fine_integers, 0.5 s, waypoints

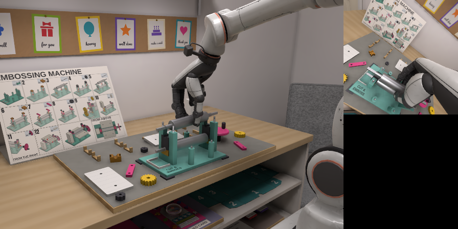R 519 5 142, -17 0 -98, 98 0 -17, 23, tips 20 43 176, 34 87 178, 8 88 177, -14 60 80, -31 59 72. Base. Camera -160 634 415, 75 -61 -27, -63 -78 2
51943,472,14224,-21312,-21319,1882,2335,2024,4331,17645,3377,8745,17847,827,8846,17725,-1445,6006,8000,-3113,5933,7239,0,0,0

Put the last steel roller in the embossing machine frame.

52100,493,14128,-20154,-20222,3356,876,2416,7508,16550,3094,7072,17316,775,7557,17165,-1475,6044,7963,-3015,5848,7290,4,17,2
